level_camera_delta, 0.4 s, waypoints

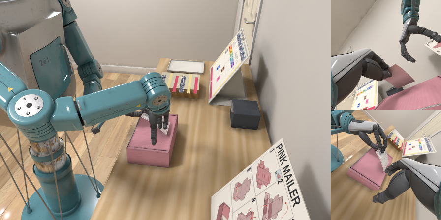R -20 528 658, -3 99 -10, 24 11 96, 81, tips 15 -1 125, 21 94 125, 4 94 125. L -65 540 791, 93 35 -12, -37 92 -11, 0, tips 15 -41 124, 22 -50 126, 5 -54 125. Base. Camera 1489, 0 56 83, 100 -1 0

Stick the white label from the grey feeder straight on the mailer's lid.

R500500500500500500501t500501500i500500500m500500500 L501503500497498501500t502486495i499510496m500504499 B500500500
